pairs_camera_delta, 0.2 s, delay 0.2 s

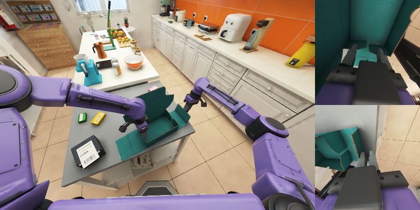R 195 40 730, -29 75 60, 81 -15 57, 14. L -91 151 607, 0 66 75, 52 64 -56, 62. Base. Head -2 49. Camera 1497, 0 -66 -75

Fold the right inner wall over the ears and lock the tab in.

R: position x=-12 y=+5 z=-4 rotation rx=-0.2 ry=-0.3 rz=+0.1 grip=+1 | L: position x=+0 y=+10 z=+8 rotation rx=-0.2 ry=-0.1 rz=-0.2 grip=+2 | base forward=+0 left=+0 turn_left=+0.0
